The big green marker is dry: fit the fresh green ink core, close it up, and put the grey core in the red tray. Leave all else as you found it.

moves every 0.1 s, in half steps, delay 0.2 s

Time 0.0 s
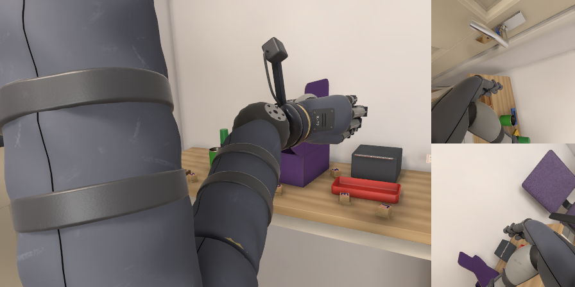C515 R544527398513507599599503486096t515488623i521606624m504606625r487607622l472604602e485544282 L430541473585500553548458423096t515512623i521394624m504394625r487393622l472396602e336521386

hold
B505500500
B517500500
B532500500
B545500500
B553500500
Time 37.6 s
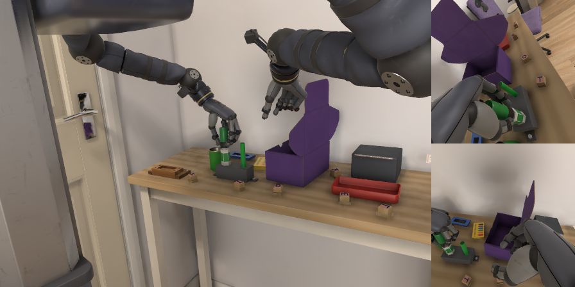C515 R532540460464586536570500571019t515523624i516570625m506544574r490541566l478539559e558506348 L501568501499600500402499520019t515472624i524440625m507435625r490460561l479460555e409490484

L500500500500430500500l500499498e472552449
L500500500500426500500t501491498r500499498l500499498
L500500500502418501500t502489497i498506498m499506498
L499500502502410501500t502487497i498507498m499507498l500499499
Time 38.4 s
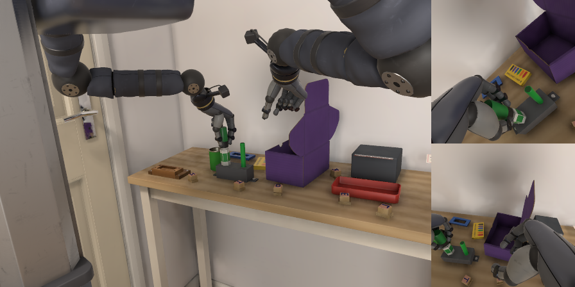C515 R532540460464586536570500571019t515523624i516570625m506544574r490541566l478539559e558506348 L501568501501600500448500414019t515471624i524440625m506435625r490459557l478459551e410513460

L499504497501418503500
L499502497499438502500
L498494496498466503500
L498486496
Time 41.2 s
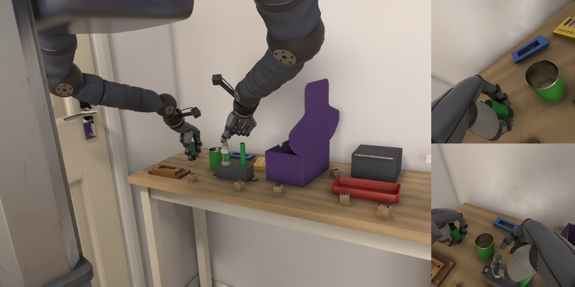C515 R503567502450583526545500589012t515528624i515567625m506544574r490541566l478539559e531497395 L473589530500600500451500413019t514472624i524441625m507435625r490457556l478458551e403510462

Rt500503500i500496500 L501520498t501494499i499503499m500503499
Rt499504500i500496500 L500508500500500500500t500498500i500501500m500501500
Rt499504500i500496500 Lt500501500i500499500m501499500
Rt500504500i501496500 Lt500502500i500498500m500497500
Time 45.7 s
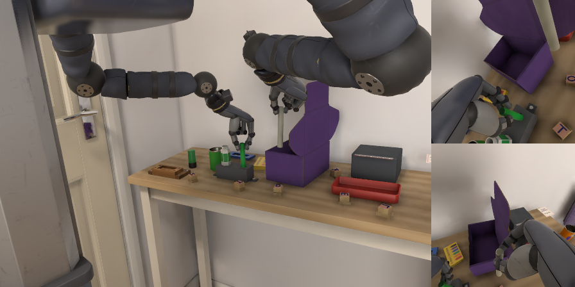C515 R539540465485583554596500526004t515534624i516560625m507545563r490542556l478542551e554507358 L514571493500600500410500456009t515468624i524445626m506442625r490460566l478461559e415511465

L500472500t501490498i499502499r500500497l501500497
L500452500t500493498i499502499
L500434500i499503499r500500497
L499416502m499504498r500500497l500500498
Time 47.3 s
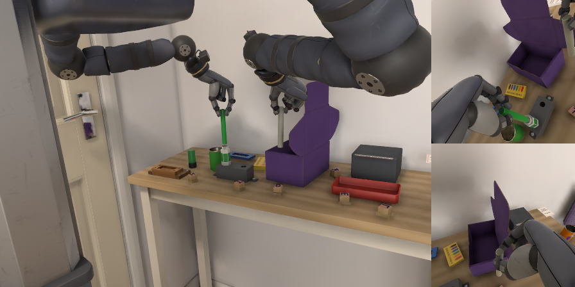C515 R540540465485583554596500526004t515534624i516560625m507545563r490542556l478542551e554507358 L501545502500600500410500456006t516466624i524446625m506443625r490458557l478458551e401499474

L500506500
L502510501
L502512501
L500512500
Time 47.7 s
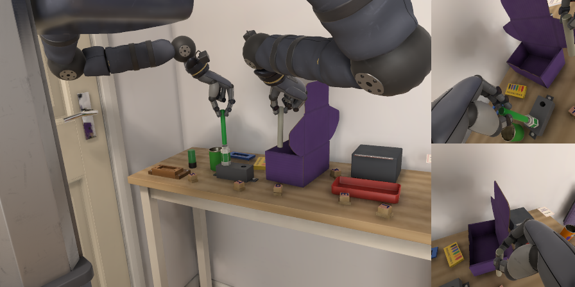C515 R539540465485583554596500526004t515534624i516560625m507545563r490542556l478542551e554507358 L501546502500600500410500456006t516466624i524446625m506443625r490458556l478458551e401500474

L498512499
L500510500
hold
hold
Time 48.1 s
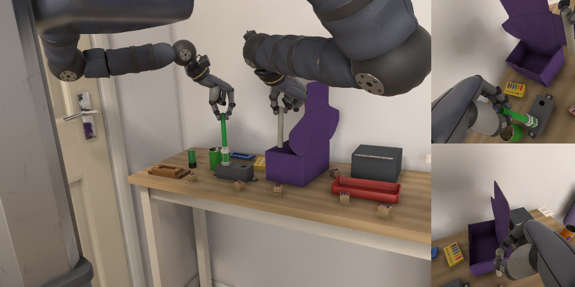C515 R539540465485583554596500526004t515534624i516560625m507545563r490542556l478542551e554507358 L501548502500600500410500456006t516466624i524446625m506443625r490458556l478458551e402500473

L501502498
L499514497
L498528499
L498548499
L500564500
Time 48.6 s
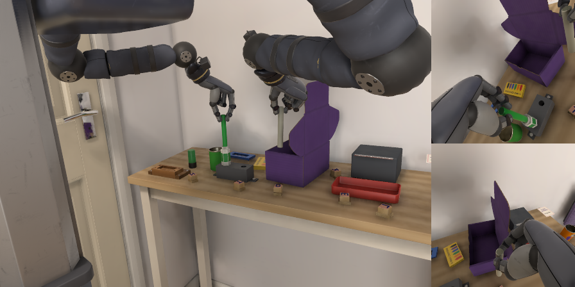C515 R539540465485583554596500526004t515534624i516560625m507545563r490542556l478542551e554507358 L501551502500600500410500456006t516466624i524446625m506443625r490458556l478458551e402501472

L499568497
L499558497t499494498i499502499m500504498r500499500
L500542500t500498500i500501500m500501500
L500528500t500501500i500499500m500499500r500501500
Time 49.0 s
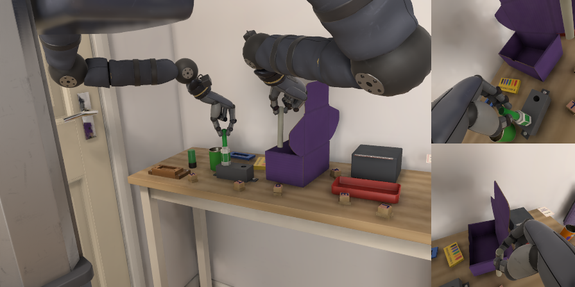C515 R540540465485583554596500526004t515534624i516560625m507545563r490542556l478542551e554507358 L501564501500600500410499456006t515466624i524446625m506443625r490458556l478458551e404505468

Lt500502500i500498500m500498500r500501500
Lt500503500i500496500m500497500
L498500499t500504500i500495500m500496500
Lt500509500i500487500m500489500r500500503l501501504
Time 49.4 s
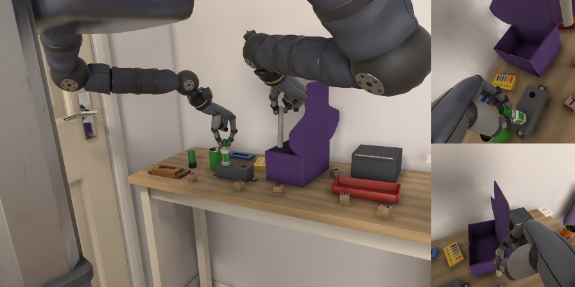C515 R539540465485583554596500526004t515534624i516560625m507545563r490542556l478542551e554507358 L501569502500600500410500456010t515468624i524444625m506441625r490458556l478458551e405506468

L500500500t500507500m500491500r500501504l500501503
Lr500501507l501502505
Li500497500l500501503
L501498498r500501504l500500503
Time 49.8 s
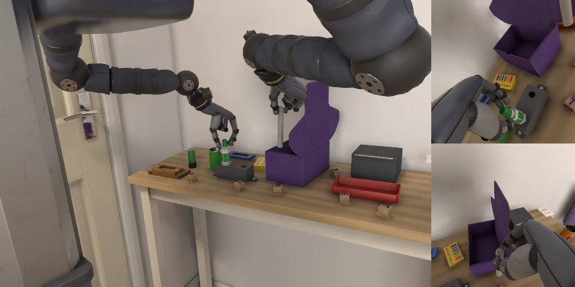C515 R539540465485583554596500526004t515534624i516560625m507545563r490542556l478542551e554507358 L501569501500600500410500456029t515476624i524432625m506431626r490459560l478459554e404506467

L500486500r500500502l500500503
L499470502r500500502l500500502
L493452507500496500500
L482442517500486500500t500504500i500496500m500496500l501500501
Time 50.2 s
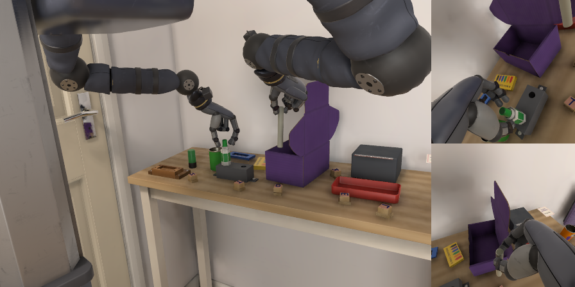C515 R540540465485583554596500526004t515534624i516560625m507545563r490542556l478542551e554507358 L501567502500600500410500456032t515477624i524430625m506430626r490460565l478460558e404505468

L458460541500468500500t500507500i500493500m500493500
L434486566500450500500
L422500580500442500500
L420504583500440500500
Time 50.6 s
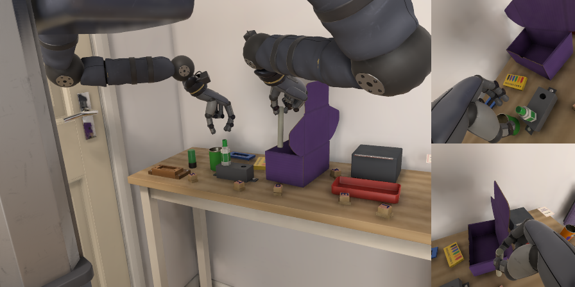C515 R540540465485583554596500527004t515534624i516560625m507545563r490542556l478542551e554507358 L495558508500600500419500441041t515481624i524425625m506425626r490460566l479460559e398503468

L421512582500436500500
L429526573502432501500e507518483
L451554547501436503500
L478574521502444501500
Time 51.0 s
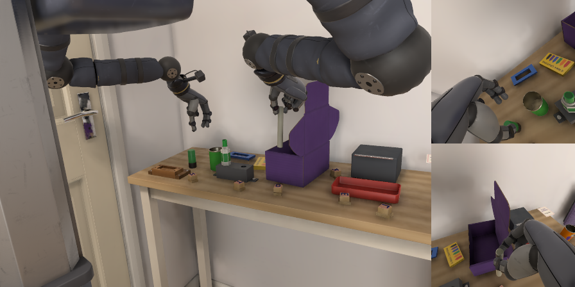C515 R539540465485583554596500527004t515534624i516560625m507545563r490542556l478542551e554507358 L477560526501600500455500411045t515483624i524423625m506423626r490460566l479460559e396505465

L496566507502460501500
L503542499502476501500
L501520498
L501508498500498500500
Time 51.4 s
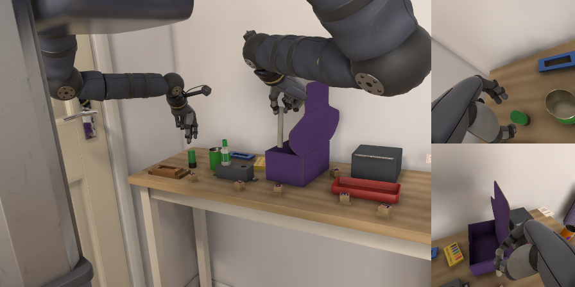C515 R540540465485583554596500526004t515534624i516560625m507545563r490542556l478542551e554507358 L472573531500600500490500401045t515483624i524423625m506423626r490460566l479460559e405513459

hold
hold
L499512497
L499528497
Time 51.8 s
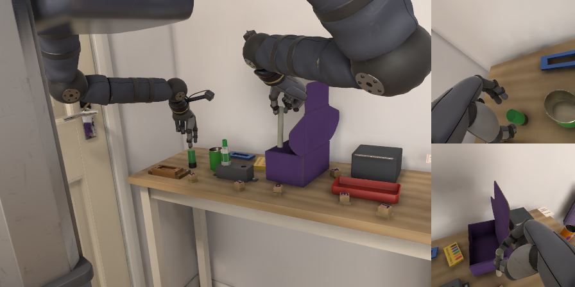C515 R539540465485583554596500526004t515534624i516560625m507545563r490542556l478542551e554507358 L472574531500600500492500400045t515483624i524423625m506423626r490460566l479460559e405513459

L498550499
L500564500
L500562500
L500550500t500495500i500504500m500505500
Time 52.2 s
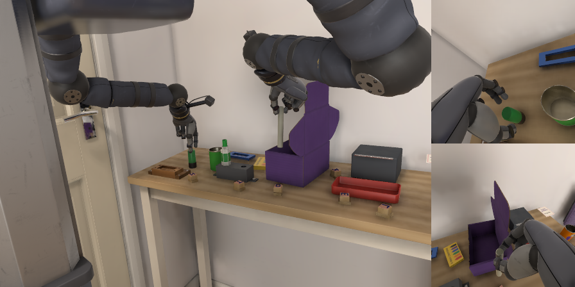C515 R539540465485583554596500526004t515534624i516560625m507545563r490542556l478542551e554507358 L472582530500600500492500400045t515483624i524423625m506423626r490460566l479460559e409515457

L498536499t500494500
L501526498i500504500m500506500
L500512500t500496500i500504500m500506500
Lt500496500i500504500m500506500
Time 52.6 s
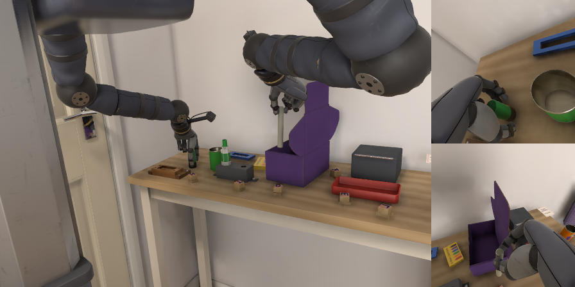C515 R540540465485583554596500526004t515534624i516560625m507545563r490542556l478542551e554507358 L472593530500600500492500400037t515479624i524427625m506427626r490460566l479460559e413516456

Lt500496500i500504500m500506499
Lt500496500i500504500m500506499
Lt500496500i500504500m500505500
Lt500501500i500504500m500499500
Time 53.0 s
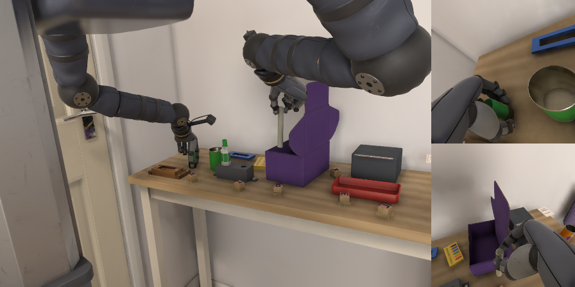C515 R539540465485583554596500526004t515534624i516560625m507545563r490542556l478542551e554507358 L472594530500600500492500400027t515475624i524431625m506435625r490460566l479460559e413516456

Li500504501m500499500
Li500504500
Li500505500
Li500506500
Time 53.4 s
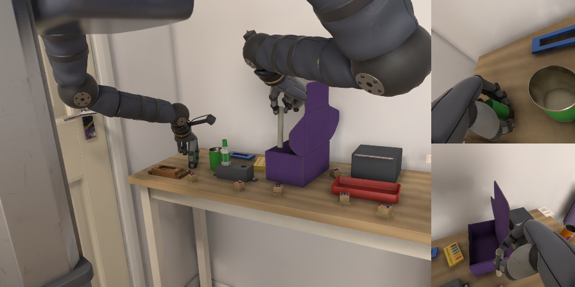C515 R539540465485583554596500526004t515534624i516560625m507545563r490542556l478542551e554507358 L472594530500600500492500400025t515475625i524436626m506434626r490460566l479460559e413516456

Li500505500
Lt500496499i499501499m500502499
L500498500t501490498i499502498m500504498r500500498l500500499
L500488500t501490498r500500497l500500497
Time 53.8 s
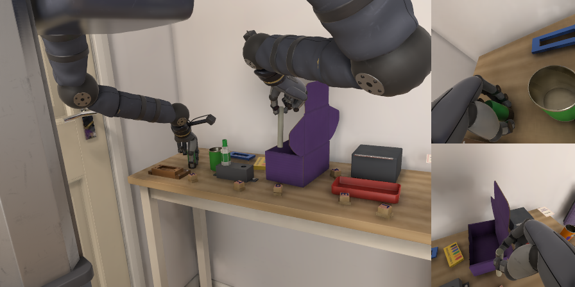C515 R539540465485583554596500526004t515534624i516560625m507545563r490542556l478542551e554507358 L472594530500600500492500400023t515476625i524441626m506435626r490460566l479460559e413516456

L500472500i499504499m500504499
L500446500t500490498i499505499m500505499r500500497l501500498e474488509
L500420500500498500500t500489497m500506498r500500497l501499498e467484514
L500398500500492500500t501488497i499506498l500499498
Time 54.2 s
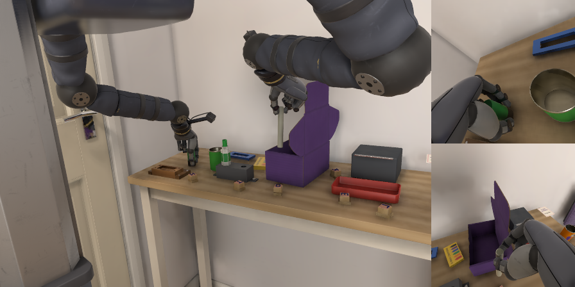C515 R540540465485583554596500526004t515534624i516560625m507545563r490542556l478542551e554507358 L472589530500600500492500400020t515473624i523441625m506436625r490460563l479460557e410515457

L501384498499482502500t501486496m500507497r500500497l500500498
L511382491499468502500t501485496i499507497m500508497l500500498
L526396476500458500500t501484496r500499497l500499498
L554438449500454500500l500499498e573520492
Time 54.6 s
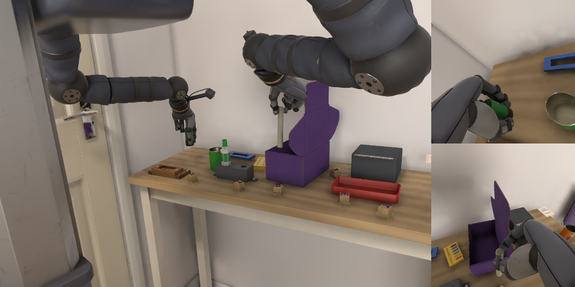C515 R539540465485583554596500527004t515534624i516560625m507545563r490542556l478542551e554507358 L472566530500600500502500400019t515472624i523441625m506436625r490460560l479460554e407513459

L579478426499456502500l500499498e597526478
L592498415499458502500m499509497r499499498e610524466
L592502415500458500500e611516461
L582506422500462500500
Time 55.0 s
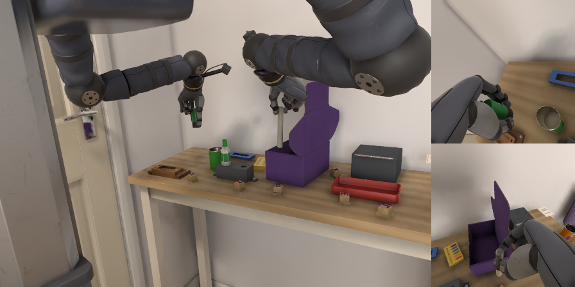C515 R539540465485583554596500526004t515534624i516560625m507545563r490542556l478542551e554507358 L485555518500600500534500406018t515472624i524442625m506436625r490459557l478458551e426518454

L565514436500470500500
L539534461499482502500
L515550486
L501550498
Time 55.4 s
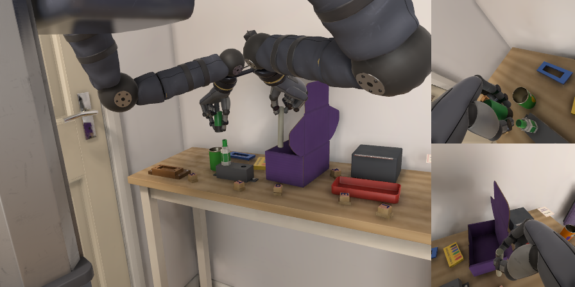C515 R540540465485583554596500526004t515534624i516560625m507545563r490542556l478542551e554507358 L501558502500600501557500418018t515472624i524442625m506436625r490458556l478458551e443519447

L497540501
L499528502
L500520500
hold
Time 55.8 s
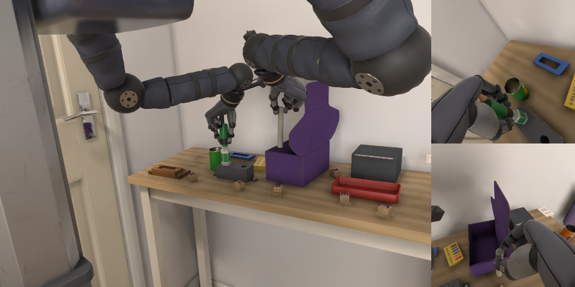C515 R539540465485583554596500526004t515534624i516560625m507545563r490542556l478542551e554507358 L502568502499600500558500419018t515472624i524442625m506436625r490458556l478458551e444520445

L498510496498500499500
hold
R501500503 L498510499
L498510499499504502500
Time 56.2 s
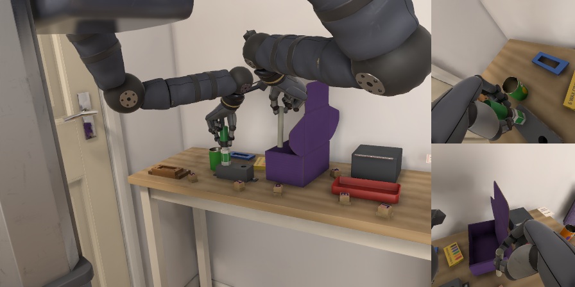C515 R539540465485583554596500526004t515534624i516560625m507545563r490542556l478542551e554507358 L502568502500600501558500419018t515472624i524442624m506436625r490458556l478458551e444520445

L499510497499526502500
L498510496497552501500e441508513
L497508498498578499500e411504524
L497504498500596500500e395494533
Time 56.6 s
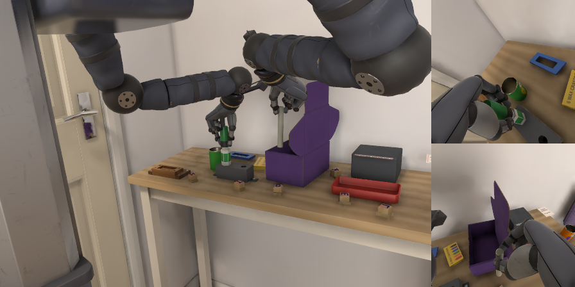C515 R540540465485583554596500526004t515534624i516560625m507545563r490542556l478542551e554507358 L502569502500600500547501412018t515472624i524441625m506436625r490458556l478458551e438521446

L497504498500602500500
Rt500507498r500501500 L497504498500604500500
L497504498497606501500e409452566
L498504499497604501500t499485496i499506499m500509496r500499500
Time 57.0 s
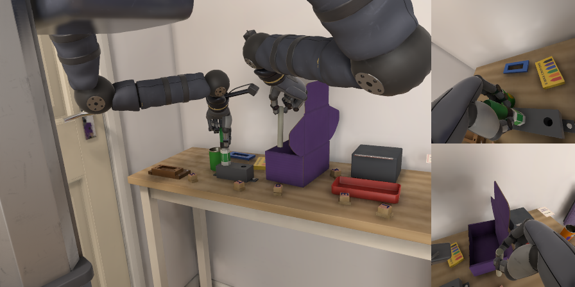C515 R539540465485583554596500527004t515534624i516560625m507545563r490542556l478542551e554507358 L502569502500600501479501402018t516472624i524442625m505436625r490458556l478458551e417517455

L498504499498602499500
L496504499500600500500
L494504501500590500500
L496504502498578499500
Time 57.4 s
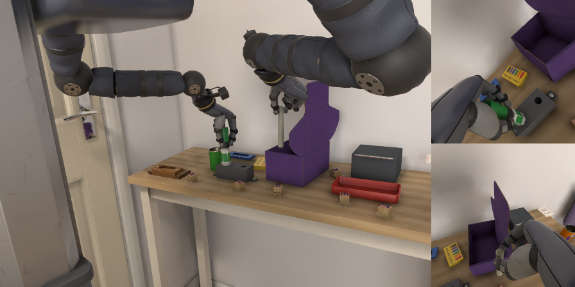C515 R539540465485583554596500526003t515534624i516560625m507545563r490543556l478542551e554507358 L502569501499600500417499444018t516472624i524442625m506436625r490458556l478458551e405503471

L498504503498572499500e518446551
L497504505500570500500t498485496
L498502506500570500500
L499502504500572500500
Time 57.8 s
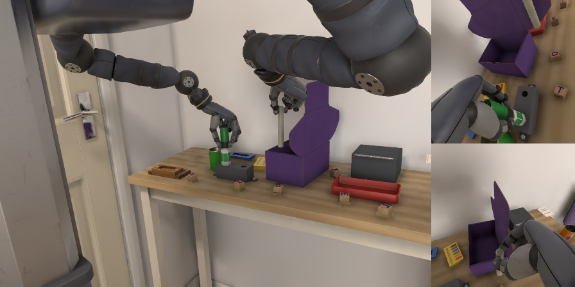C515 R539540465485583554596500526003t515534624i516560625m507545563r490543556l478542551e554507358 L502569501499600500400499499018t516472624i524442625m506436625r490458556l478458551e408492482

L501504506501582498500
L502504504499594497500
L502502504498600499500
L503502502500602500500t498488496i499504498m500507497
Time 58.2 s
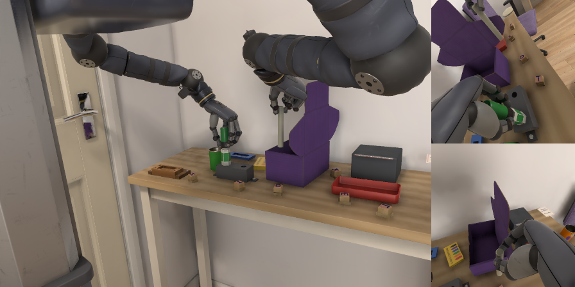C515 R539540465486583554596500526003t515534624i516560625m507545563r490543556l478542551e554507358 L501569501499600500415499553018t516472624i524442625m506436625r490458556l478458551e421493484

L504502501501590498500t499495499i499502499m500503499
L506502502501568498500t500501500i500499500m500499500
L504502501500518500500t499502500i500498500m500498500
L504502501500466500500t499503500i500498500m500497500
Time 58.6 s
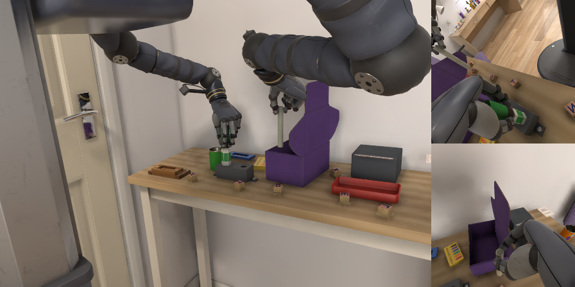C515 R539540465485583554596500526003t515534624i516560625m507545563r490543556l478542551e554507358 L501569502500600500468500595019t517473624i524441625m506436625r490458556l478458551e442491483

L502502501500428500500t499503500i500497500m500496500e411510507
L499502502503406499500t499506500i500488500m500494500r500502503l500501501
L496502499500398500500t498505500i499488499r500502506l501502505
L499500497499400497500t499501500i499493500r500502506l500501504
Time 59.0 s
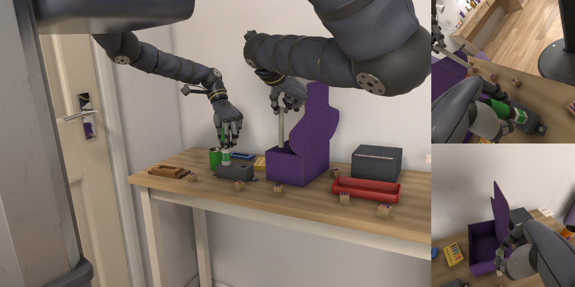C515 R540540465485583554596500526003t515534624i516560625m507545563r490543556l478542551e554507358 L502570502499600500440499580028t517477624i525436626m506432625r490458556l478458551e427493484

L499500497501410498500i499499500r500500503l500501503
L501498498500424500500r500500502l501502503
L501500498500432500500i500501500r500500502l501501503
L499502497500436500500r500500502
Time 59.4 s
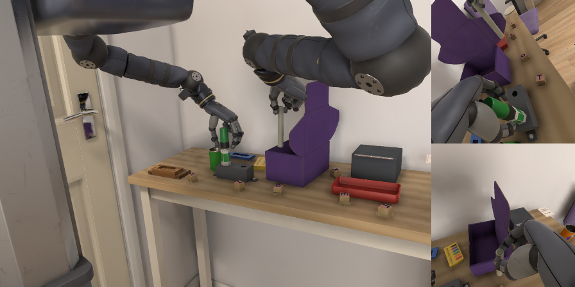C515 R539540465485583554596500527003t515534624i516560625m507545563r490543556l478542551e554507358 L501570502499600500402499522037t516479624i524427625m506428625r490460562l478460556e410493483

L499502497499436497500r500500502l500500502e476522474
L501500498501436498500r500500502
L501500498500430500500l500500501
L502500501500416500500
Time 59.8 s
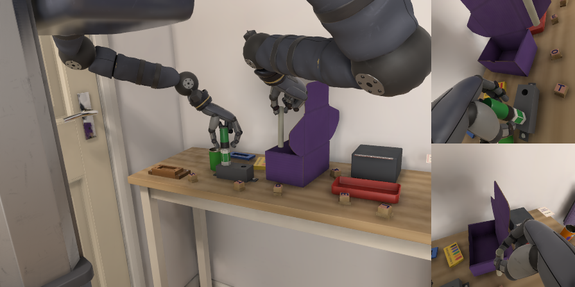C515 R540540465485583554596500526003t515534624i516560625m507545563r490543556l478542551e554507358 L502571501500600500403500474036t516479624i524428625m506428625r490460565l479461559e405497478

L501502503502404501500
L498502503502396501500
L499502502502392501500
L500502500501392503500e590552435
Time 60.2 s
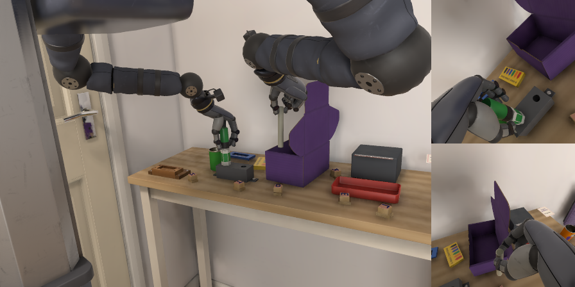C515 R539540465485583554596500526003t515534624i516560625m507545563r490543556l478542551e554507358 L502570502500600500438500422036t516479624i524428625m506428625r490460566l479461559e410511463

L500502500499394502500
L500500500499394502500
L501502498501400503500t499495500i500505500m500504500
L502500497501416503500
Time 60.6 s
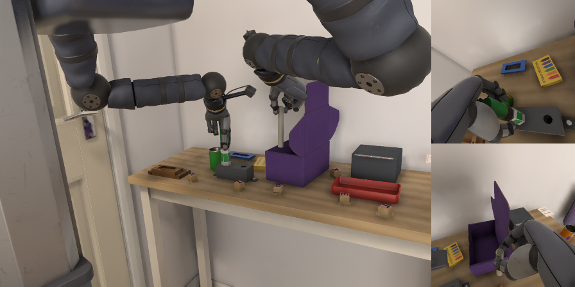C515 R540540465485583554596500526003t515534624i516560625m507545563r490543556l478542551e554507358 L501571502501600500513500401036t516479624i524428625m506428625r490460566l479461559e430520450

L501500496498438503500t500495500i500505500m501504500e571490492
L499500497498468503500t500496500i500505500m501504500
L501500498499490502500t500496500i500505500m500504500
Rt502507498 Lt500499500i500505500m500501500
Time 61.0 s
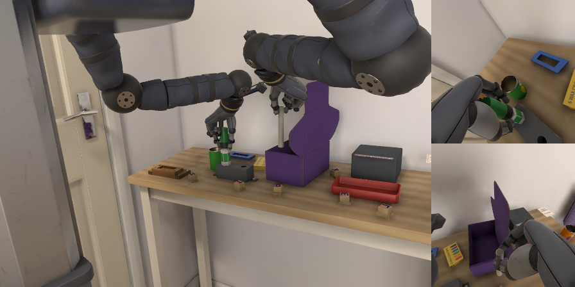C515 R540540465485583554596500526003t515534624i516560625m507545563r490543556l478542551e554507358 L502571502500600500564500423026t515474624i524433625m506432625r490460566l479461559e445519447

Lt500501500m500499500
L498502499500508500500t501493498i499502499m500502499r500500499
L500502500500532500500t501486496i499504498m500506498r500500497l501499498
L500500500500558500500t501490498i499503499m500504499
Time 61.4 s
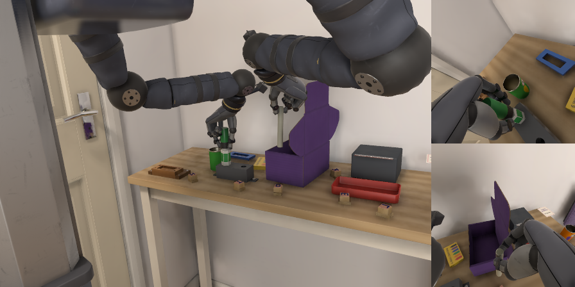C515 R539540465485583554596500527004t516534624i516560625m507545563r490543556l478542551e554507358 L502570502500600500565500424024t515474625i524437626m507433625r490460566l479461559e445519447

L500500500500584500500i499505499r500500497l501499497e409502523
L498500499500598500500t500491498i499506499m499505499r500500497
L498500499500604500500t501488497i499507498m499506498l500500498
L500500500498606499500t501486497m500507498r500500497l500500498e399464557
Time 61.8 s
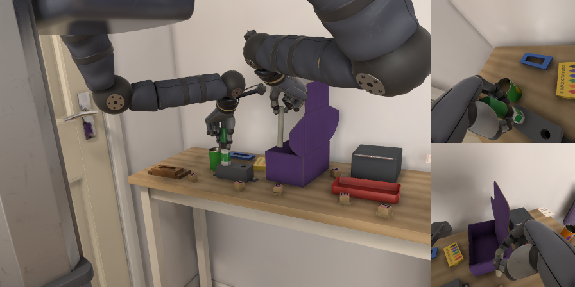C515 R540540465485583554596500527004t516534624i516560625m507545563r490543556l478542551e554507358 L502571502499600500520500402021t515472624i523436626m507434625r490460563l479460557e427519451

L500500500498606499500t501485495i499508497m500507497l500500498
L500500500498604499500t501484495r500499497l500499498
L500500500498602499500r500499497l500499498
L500500500498598499500l500499498
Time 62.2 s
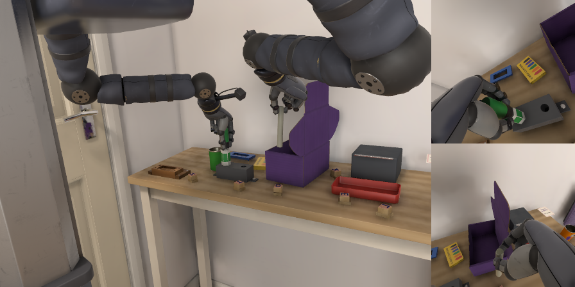C515 R539540465485583554596500527004t516534624i516560625m507545563r490543556l478542551e554507358 L501571501499600500445499417020t515471624i523437625m506435625r490460559l479460554e409510464

L502498501499584497500r500499498l500499498
L501498503499572497500
L501500503498566499500
L501500503498564499500t500484496r499498499e528460541
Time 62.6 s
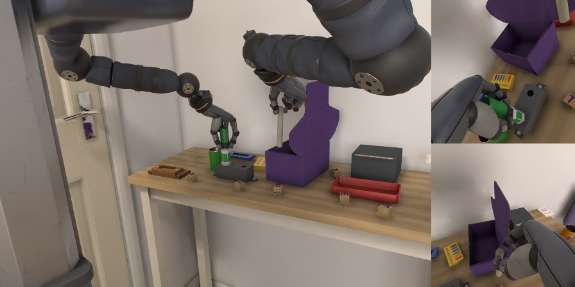C515 R539540465485583554596500526004t516534624i516560625m507545563r490543556l478542551e554507358 L501571501499600501404499470020t515471624i523437625m506435625r490458556l478459551e405496478

L501498503498564499500
L502498504500566500500
L503500499500578500500
L503500499498592499500
